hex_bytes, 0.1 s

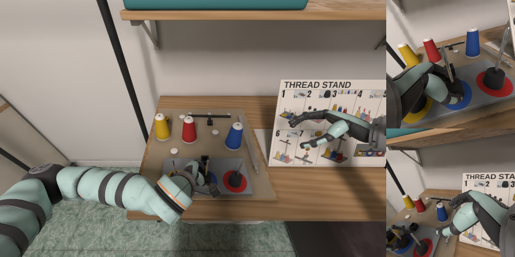R 257 268 252, -76 64 8, 11 0 99, 60, tips 13 3 105, 18 75 105, 3 76 105. L 38 446 228, 52 85 10, 18 1 -98, 37, tips 12 -14 104, 18 -62 106, 3 -64 105. Base. Head 0 31. Camera 1273, 0 71 71, 100 0 0

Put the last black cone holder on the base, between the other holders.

80080080080080080040980080080080080080080080080083E7FF79E8008008007E17FC8208038007F08008007F0800800800800800800
